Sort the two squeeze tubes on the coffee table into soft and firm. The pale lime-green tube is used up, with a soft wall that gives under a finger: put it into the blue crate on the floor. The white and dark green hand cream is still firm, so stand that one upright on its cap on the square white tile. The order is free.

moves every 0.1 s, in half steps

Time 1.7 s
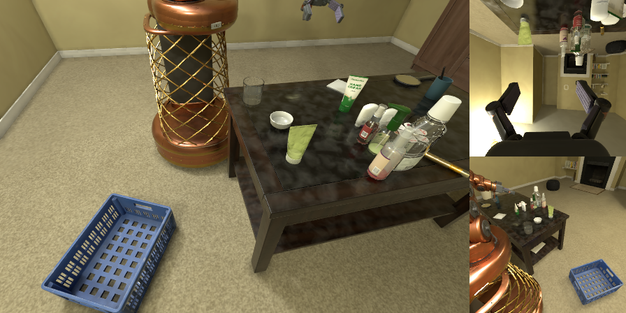C545 R573547447509545411599506513096e541474534

hold
R509508496506504491500
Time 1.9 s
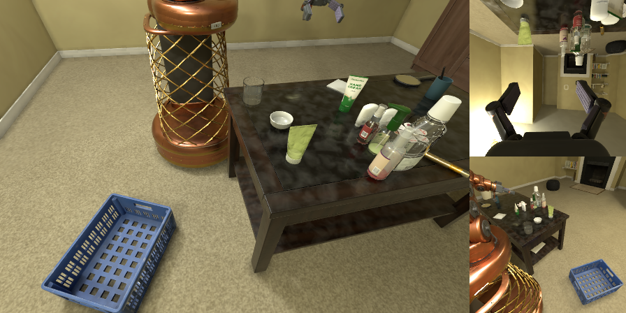C545 R573547447509545411599505513096e541474534

R526520492513510477500
R533526492520514462500
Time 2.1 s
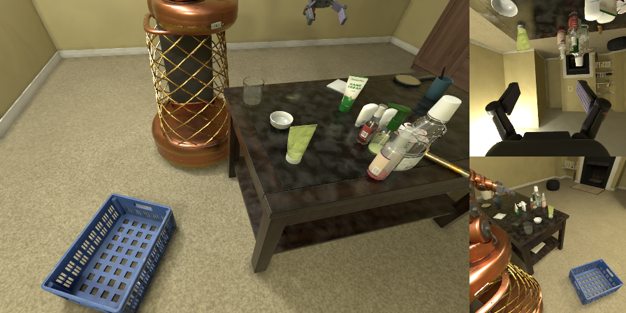C545 R576550446510549413600494508096e543473531

R532524493525518454500
R527520494528522452500
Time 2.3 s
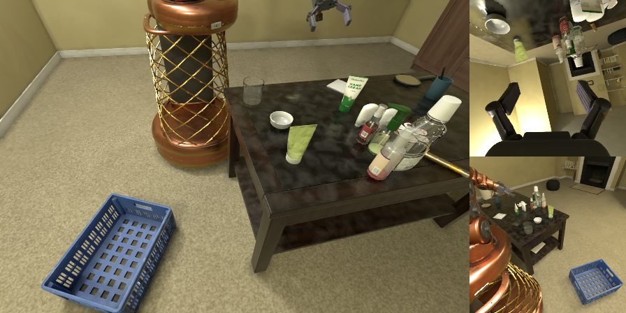C545 R579552445512555417597477500096e543473528

R526520492530524451500
R526518492531524453500
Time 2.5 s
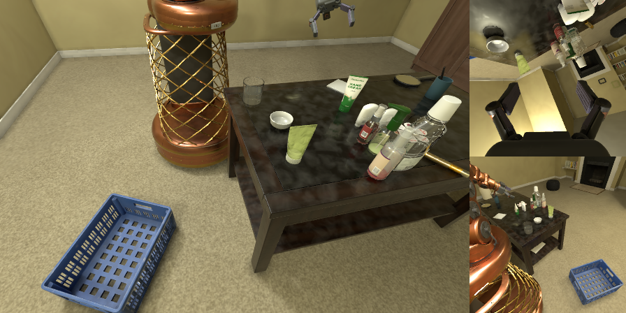C545 R582554445515561422592462488096e544472523

R527520494532526454500
R525518495532528454500
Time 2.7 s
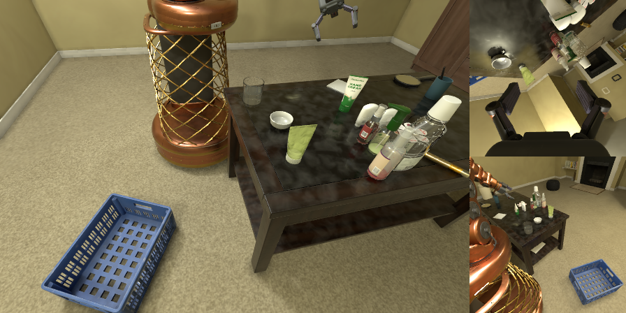C545 R584556444517566426585453477096e544470518

R528520495531530457500
R527520494533532459500
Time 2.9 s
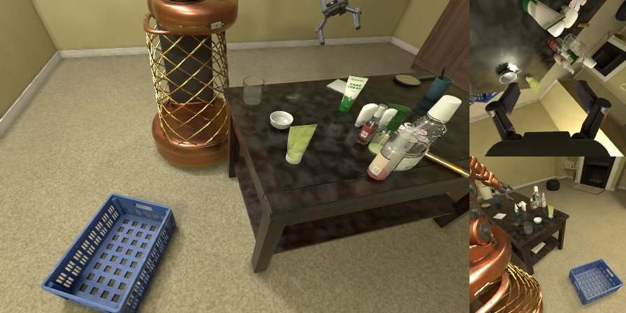C545 R588559443520572434571442459096e544469514

R524520493534532460468
R522520493535534462500
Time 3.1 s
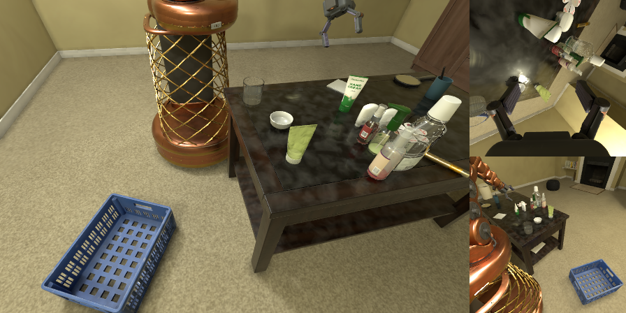C545 R590561443522577440556439444092e545468508

R524522493536536464500
R525522495538536467500
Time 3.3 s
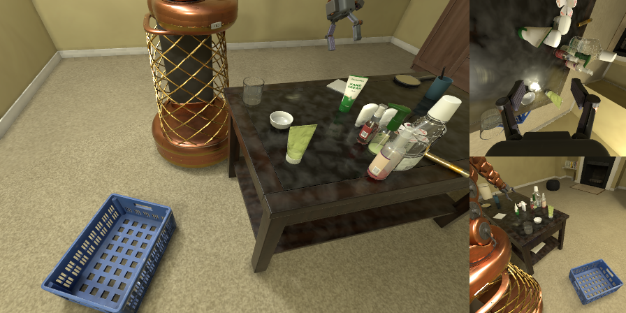C545 R592563442524580445544441433081e545467501

R527522497536538468500
R524522496536540471500
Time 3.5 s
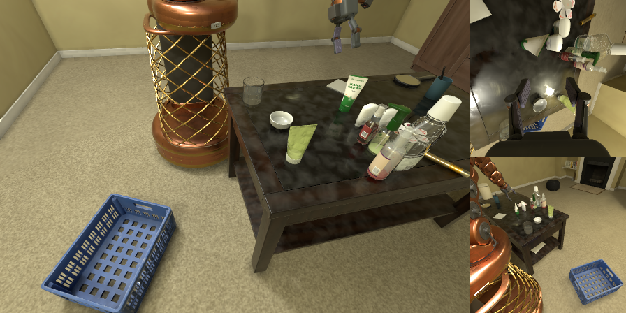C545 R596566442526585454523448418064e545467494

R522522497537540473500
R521522495538540474500
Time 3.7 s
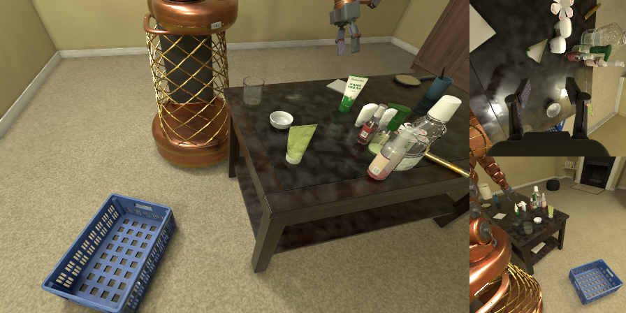C545 R598568441528588462506459409064e545468487

R523524494538540477500
R523526494539542479500
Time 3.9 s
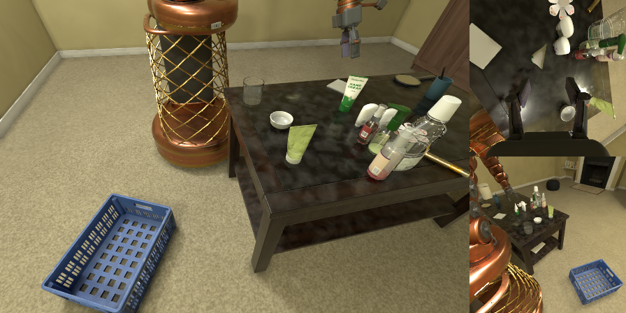C545 R601571440530591470489472405064e545469481

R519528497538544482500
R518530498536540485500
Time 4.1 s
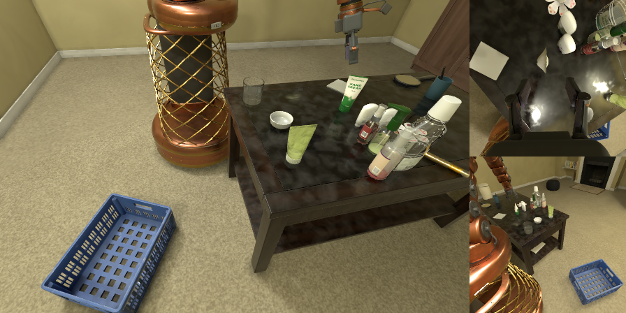C545 R603574440531592478472487405064e545472475

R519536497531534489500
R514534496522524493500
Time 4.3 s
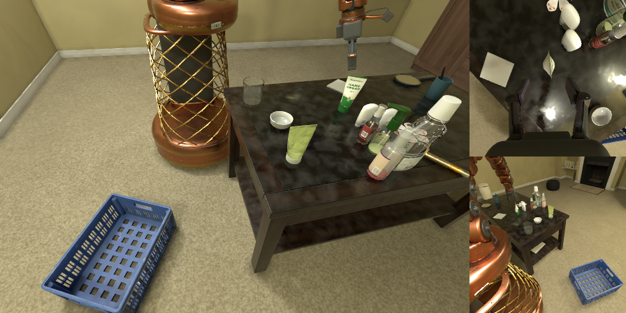C545 R605578440532594484461498408064e545477471

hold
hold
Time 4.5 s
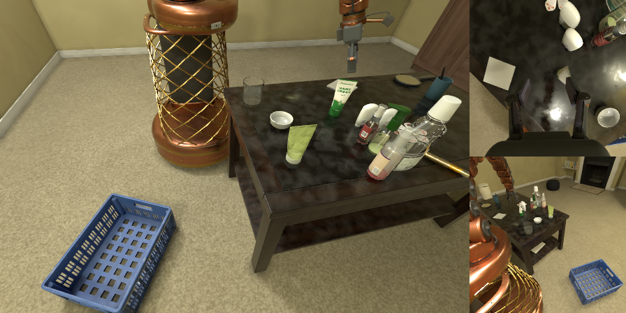C545 R605579439532593485459500409064e546479469

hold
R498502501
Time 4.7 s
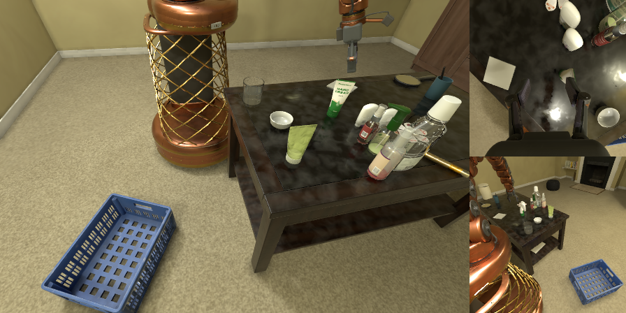C545 R605579439532593485459500409064e546479469

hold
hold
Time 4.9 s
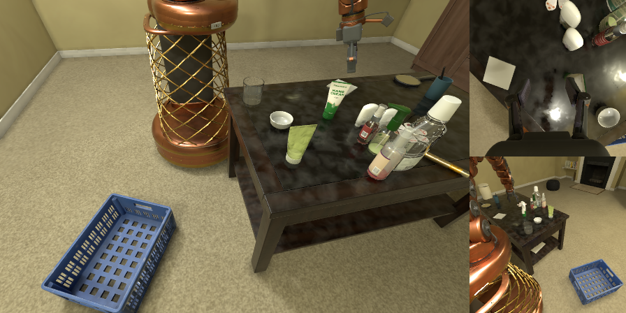C545 R605579440532593485459500409064e546479469

R490498492
R473498482500496500500
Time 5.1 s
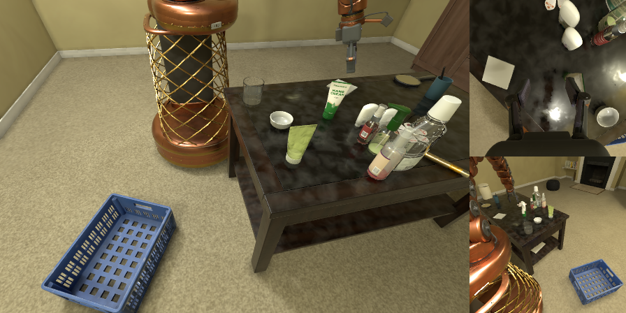C545 R604579439532593485459500409064e545479469

R459498472500494500500
R450498466501492502500
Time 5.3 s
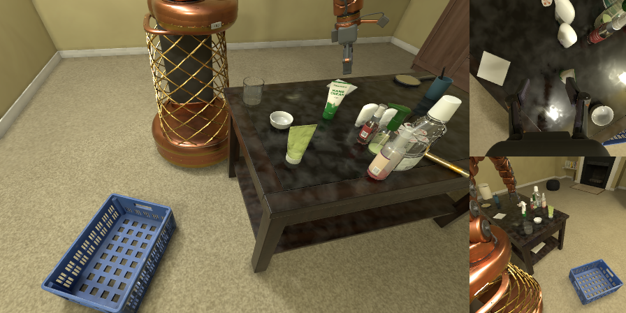C545 R599579436533594486462500408064e542478466

R449498464501492502500
R456498470501494502500
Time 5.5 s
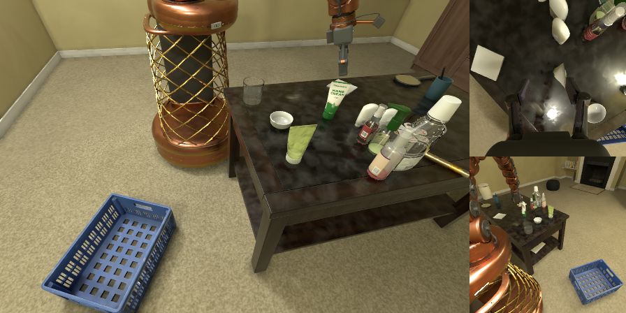C545 R594579432533594487464500407064e537477462

R469500480
hold
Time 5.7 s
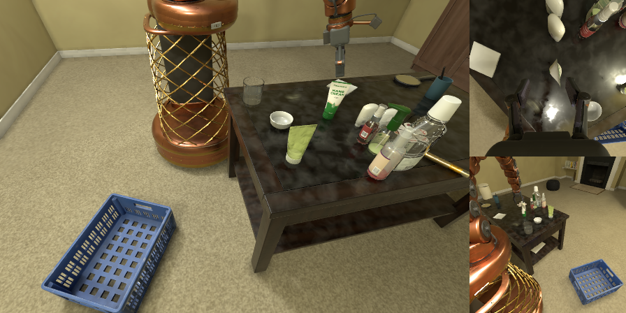C545 R591579430533594488465500406064e535476459

hold
hold
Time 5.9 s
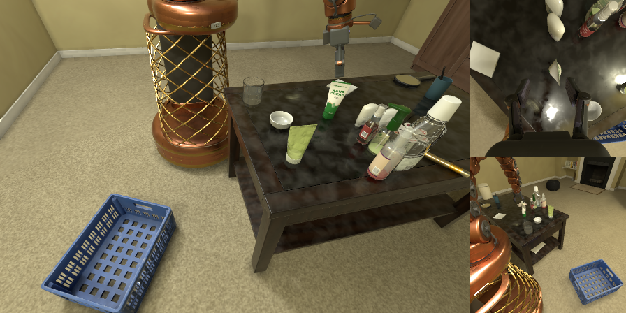C545 R591579430532594488465500406064e534476459

hold
R488500493
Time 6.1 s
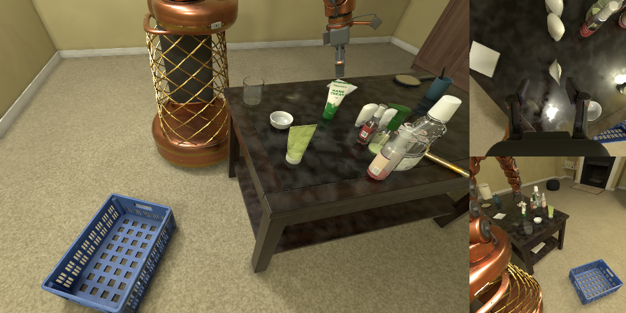C545 R591579430532594488465500406064e535476459

R477500487501502502500
R472498483
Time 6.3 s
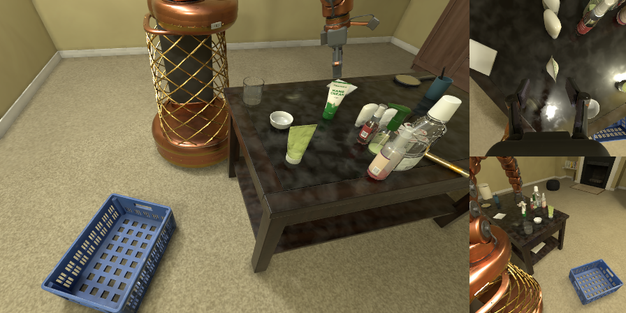C545 R588579428532594488464500407064e533476458

R474498483501502502500
R483498490500502500500
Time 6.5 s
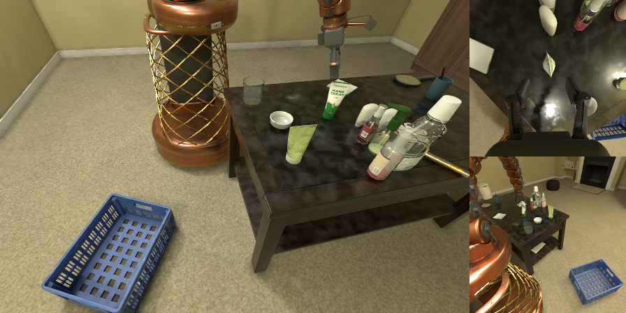C545 R585579427531594488464500407064e531475456

hold
hold
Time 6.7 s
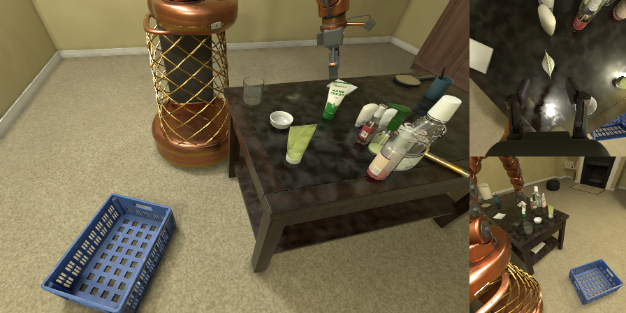C545 R585579427531594488463500407064e530475456

hold
hold
R507520496
